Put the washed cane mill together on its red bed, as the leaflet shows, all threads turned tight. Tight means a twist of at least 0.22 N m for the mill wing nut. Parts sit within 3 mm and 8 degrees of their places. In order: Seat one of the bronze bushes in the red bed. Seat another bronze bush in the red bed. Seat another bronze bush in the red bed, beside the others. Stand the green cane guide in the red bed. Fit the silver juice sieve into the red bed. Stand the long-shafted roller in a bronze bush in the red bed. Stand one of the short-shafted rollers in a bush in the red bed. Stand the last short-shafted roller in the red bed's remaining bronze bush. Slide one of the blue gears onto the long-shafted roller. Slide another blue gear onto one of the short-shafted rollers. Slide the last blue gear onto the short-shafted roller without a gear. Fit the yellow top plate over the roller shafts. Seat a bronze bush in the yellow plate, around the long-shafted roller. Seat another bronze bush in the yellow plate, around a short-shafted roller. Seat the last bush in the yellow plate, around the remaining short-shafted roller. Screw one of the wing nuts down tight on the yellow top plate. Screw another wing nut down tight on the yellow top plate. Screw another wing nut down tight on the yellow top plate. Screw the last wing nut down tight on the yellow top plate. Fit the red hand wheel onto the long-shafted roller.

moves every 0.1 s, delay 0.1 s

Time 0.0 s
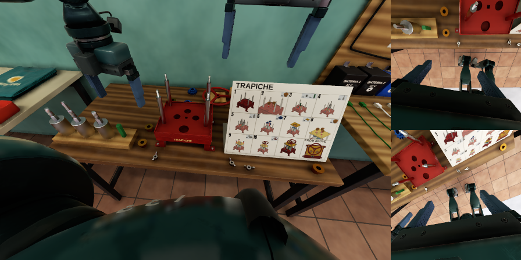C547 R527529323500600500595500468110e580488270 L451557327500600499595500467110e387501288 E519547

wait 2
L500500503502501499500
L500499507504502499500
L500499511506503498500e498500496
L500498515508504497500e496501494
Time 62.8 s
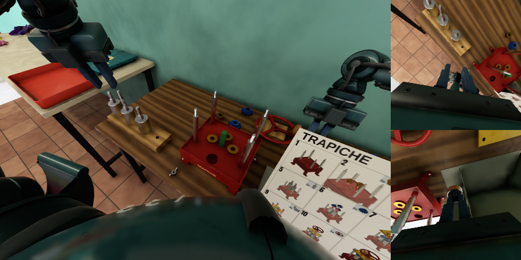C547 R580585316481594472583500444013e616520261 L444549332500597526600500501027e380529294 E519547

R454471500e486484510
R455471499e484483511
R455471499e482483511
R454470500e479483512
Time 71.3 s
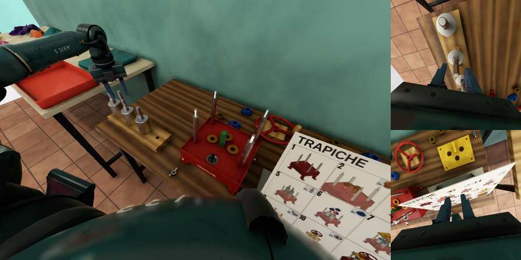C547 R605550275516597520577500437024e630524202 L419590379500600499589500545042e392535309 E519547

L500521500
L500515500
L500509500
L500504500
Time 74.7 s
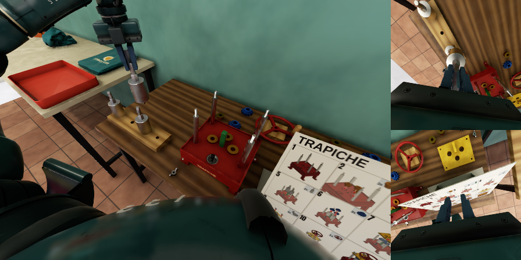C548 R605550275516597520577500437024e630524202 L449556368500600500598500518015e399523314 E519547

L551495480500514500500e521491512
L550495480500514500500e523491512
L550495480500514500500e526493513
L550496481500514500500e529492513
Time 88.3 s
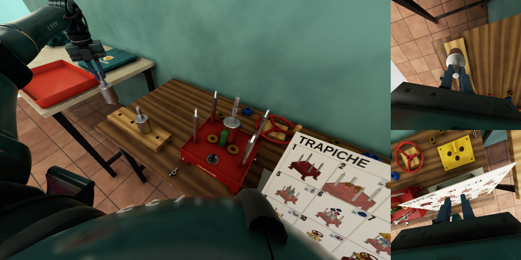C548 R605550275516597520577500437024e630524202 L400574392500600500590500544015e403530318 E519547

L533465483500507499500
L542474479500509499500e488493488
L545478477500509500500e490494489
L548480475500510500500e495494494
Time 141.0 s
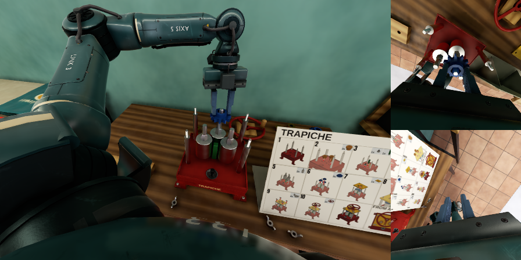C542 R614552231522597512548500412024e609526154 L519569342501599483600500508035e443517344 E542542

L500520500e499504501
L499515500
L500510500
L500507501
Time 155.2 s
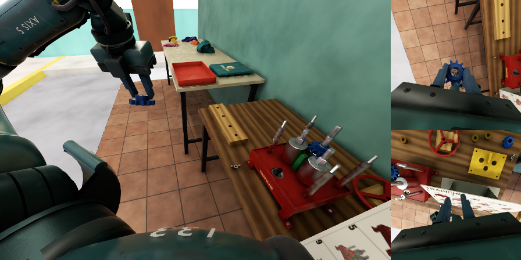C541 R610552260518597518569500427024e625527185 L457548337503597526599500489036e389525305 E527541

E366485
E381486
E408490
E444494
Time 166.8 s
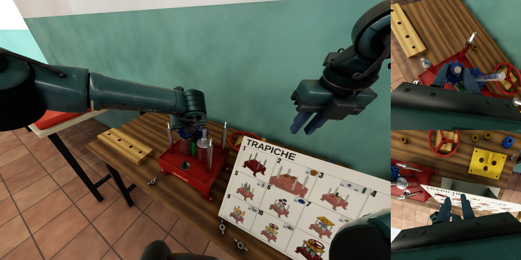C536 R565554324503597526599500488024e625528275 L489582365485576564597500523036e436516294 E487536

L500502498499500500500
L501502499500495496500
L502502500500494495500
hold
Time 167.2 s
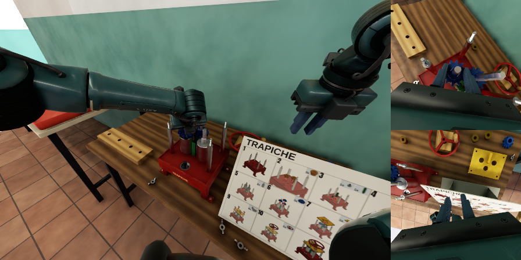C536 R565554324503597525599500488024e625528275 L489582365485576564597499524036e436516294 E487536

L502501501499502501500
L502501502499505504500
L501501502499506505500
L499501502499506504500
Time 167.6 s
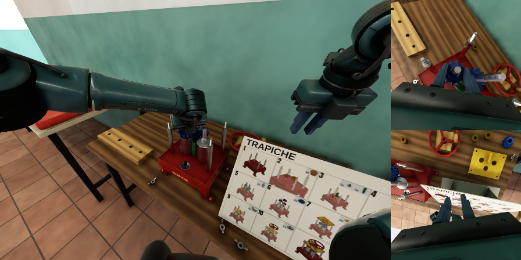C536 R565554324503597526599500488024e625528275 L490582365485576563597500523036e436517294 E487536

L498502501499502501500
L498502500500497498500
L498502499501494496500
L499502498501493495500
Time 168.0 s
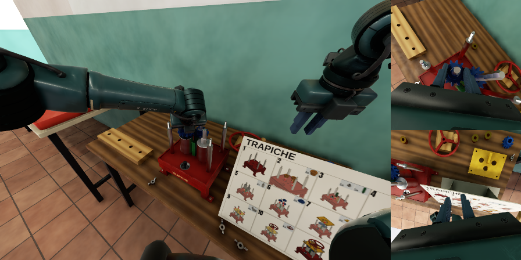C536 R565554324503597526599500488024e625528275 L489582365486576563598501521036e436516294 E487536

hold
L501501499500500500500
L501501500499503502500
L501502500499504503500
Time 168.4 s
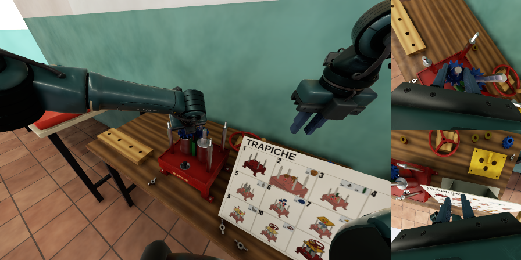C536 R565554324503597525599500488024e625528275 L489583365485576563596497526036e435517294 E487536

L501502500
hold
L500503500499500501500
hold
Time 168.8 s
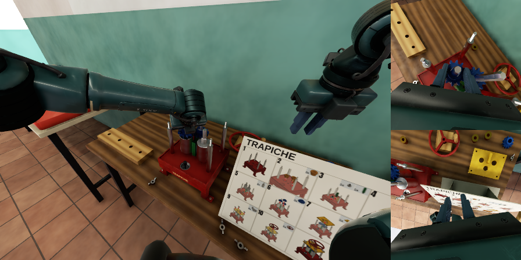C536 R565554324503597526599500488024e625528275 L489583365486576564597499523036e436517294 E487536

L500502500
L500500500
L500497500
hold
L500497500
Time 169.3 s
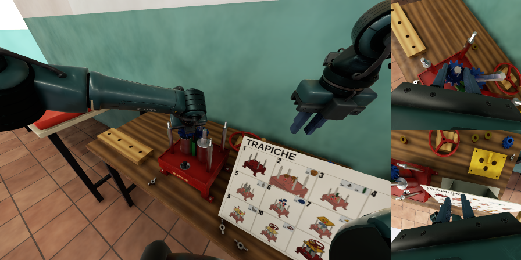C536 R565554324503597525599500488024e625528275 L489582365485576563597500523036e436516294 E487536

L500498500
hold
hold
hold
L500501500
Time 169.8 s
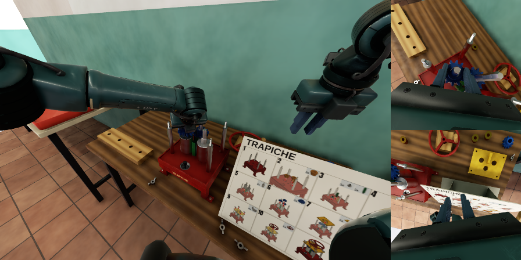C536 R565554324503597525599500488024e625528275 L489581365485576563597500523036e436516294 E487536

L500502500499500501500
L500504500
L500505500
L500504500
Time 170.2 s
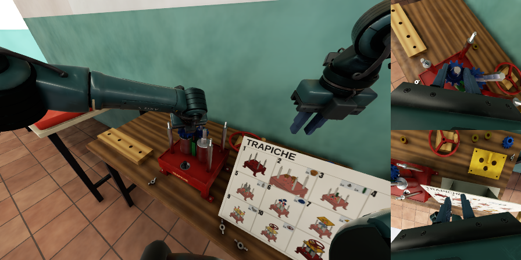C536 R565554324503597525599500488024e625528275 L489582365484577562597501523036e436516294 E487536

hold
hold
L501502500499499499500
L502501501
L501501502499503503500
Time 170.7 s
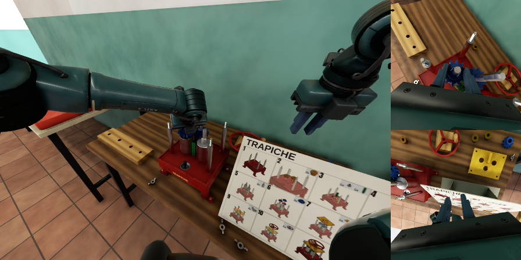C536 R565554324503597526599500488024e625528275 L489582365485576563597500524036e436517294 E487536

L500501502499507506500
L499502501
L498502500500500500500
L497502499500495496500
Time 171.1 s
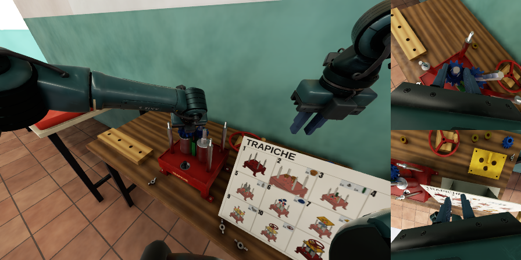C536 R565554324503597526599500488024e625528275 L490582366485576563598504519036e437517294 E487536

L497502498501492494500
L499502498501493495500
L500501498501496498500
L501500498499502502500
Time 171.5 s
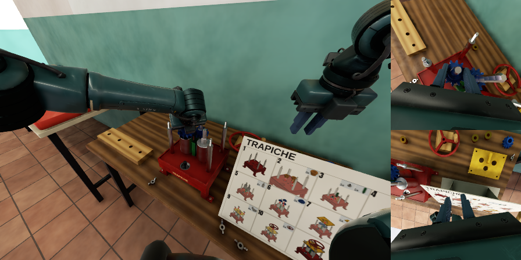C536 R565554324503597525599500488024e625528275 L489583365485577563596497527036e436517294 E487536

L502500498498507506500
L503501499498509507500
L503501500498507506500
L502502501499501501500
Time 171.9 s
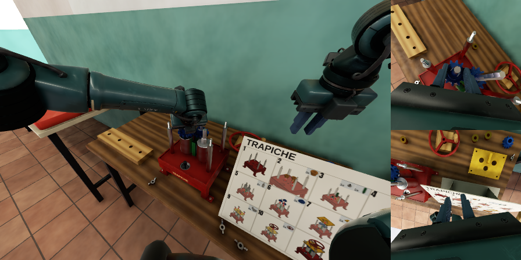C536 R565554324503597526599500488024e625528275 L490582365485576563598503520036e436516294 E487536

L501503501500496497500
L500503500500496497500
L499503500500498498500
L500503500
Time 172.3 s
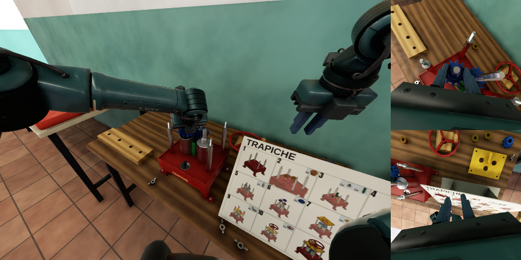C536 R565554324503597526599500488024e625528275 L490582365485576563597501522036e437517294 E487536

L500503500
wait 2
L500500500
L500498500
L500497500
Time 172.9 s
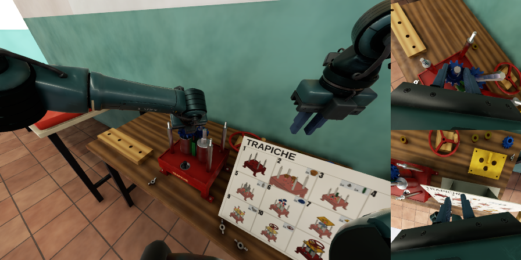C536 R565554324503597525599500488024e625528275 L489582365485577563597500523036e436517294 E487536

hold
L500498500
hold
L500499500
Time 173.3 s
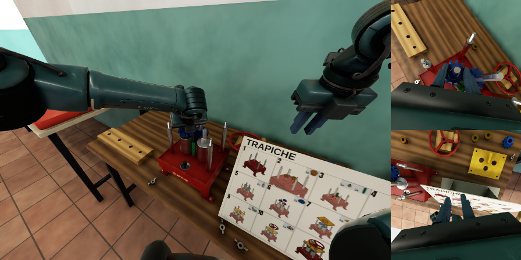C536 R565554324503597525599500488024e625528275 L489582365485577562597501523036e436516294 E487536

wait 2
L500501500
L500502500499500500500
L500504500
L500505500
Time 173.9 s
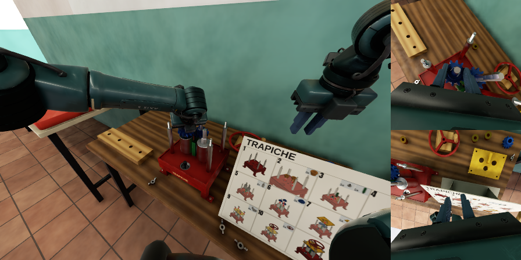C536 R565554324503597525599500488024e625528275 L489582365485577562597501523036e436516294 E487536

L500504500
hold
hold
L499502500500499500500
L498501500500497499500
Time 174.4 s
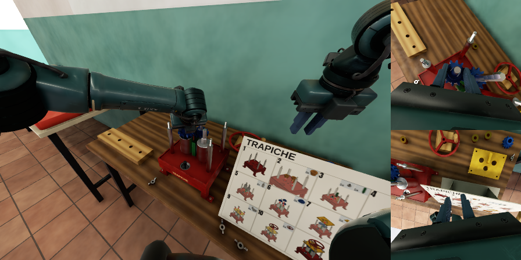C536 R565554324503597526599500488024e625528275 L489583365485577562597500523036e436517294 E487536

L498501499500495497500
L499501498501494496500
L501501498500499499500
L502500498499506504500
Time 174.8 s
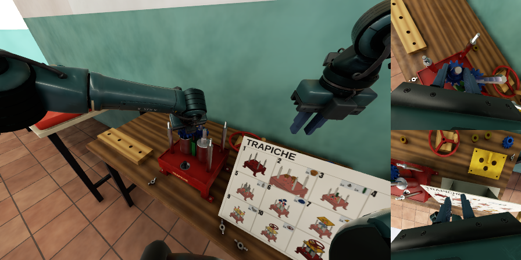C536 R565554324503597525599500488024e625528275 L489583365484577562596496529036e436517294 E487536

L503500499498510508500
L503501500497510509500
hold
L502503501499499499500
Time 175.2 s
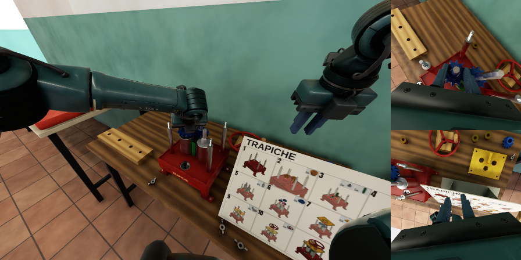C536 R565554324503597526599500488024e625528275 L490582365484577562598506518036e437516294 E487536

L501503502501493494500
L500503502502490492500
L499502502501493493500
L498501501
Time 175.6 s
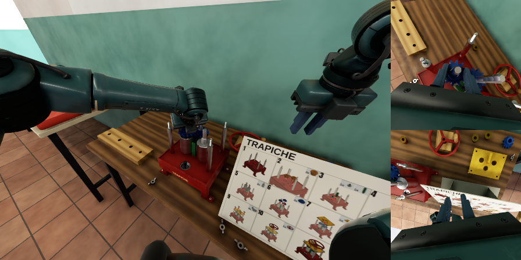C536 R565554324503597526599500488024e625528275 L489583366484577562596498528036e437517294 E487536

L498500500500504503500
L499500499499508507500
L500502499
L501503499500500501500
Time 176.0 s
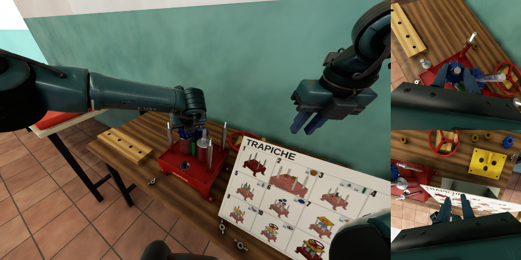C536 R565554324503597525599500488024e624528275 L489582365485577562598502522036e436517294 E487536

hold
hold
L501501500499500500500
L501498500
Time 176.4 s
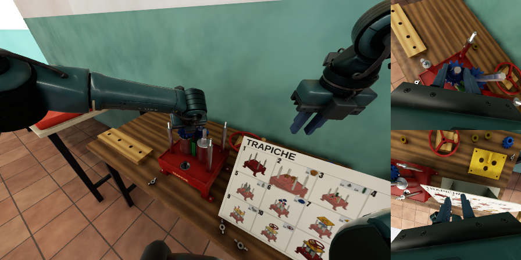C536 R565554324503597526599500488024e625528275 L489582365485577562597501523036e436517294 E487536

L501497500
L500496500
hold
L500499500
